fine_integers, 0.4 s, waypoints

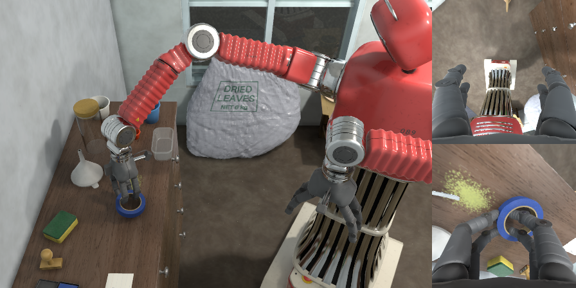R 547 -613 37, 13 2 -99, 44 89 8, 12, tips 19 -14 146, 18 14 145, -18 14 146, -18 -15 146. L 505 -44 265, 0 0 -100, 0 -100 0, 126, tips 18 74 147, 18 -74 147, -18 -74 147, -18 74 147. Camera 1113 29 1040, -62 -36 -70, -50 87 0
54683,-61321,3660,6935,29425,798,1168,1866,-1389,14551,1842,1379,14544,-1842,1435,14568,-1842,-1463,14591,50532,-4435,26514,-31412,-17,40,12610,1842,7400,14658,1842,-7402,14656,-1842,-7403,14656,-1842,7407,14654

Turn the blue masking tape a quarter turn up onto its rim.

55018,-61023,6015,4426,29214,-3091,0,1849,15,13907,1842,-754,13535,-1842,-839,13541,-1842,839,13522,50532,-4424,26507,-31418,-17,19,12610,1842,7400,14658,1842,-7402,14656,-1842,-7403,14656,-1842,7407,14654
